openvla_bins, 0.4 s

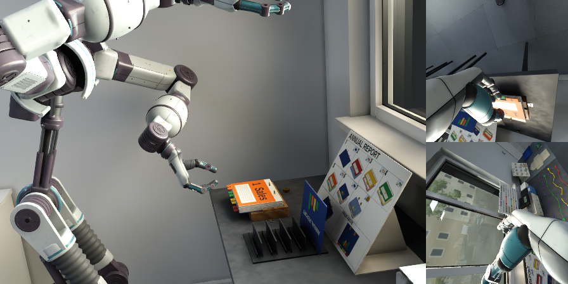R 127 -354 1152, 92 -19 34, 38 60 -70, 119, tips 21 -14 152, 30 130 154, 6 130 155. L -3 123 1789, 96 10 25, 2 -95 30, 26, tips 21 -35 154, 34 -81 154, 9 -82 154. Base. Camera 740, -10 -95 -28

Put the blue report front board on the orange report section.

128 128 128 128 128 128 255 128 128 128 128 128 128 128 128 128 131 111 94 49 83 113 55 128 128 128 128 128 128 128 128 128 128 128 128
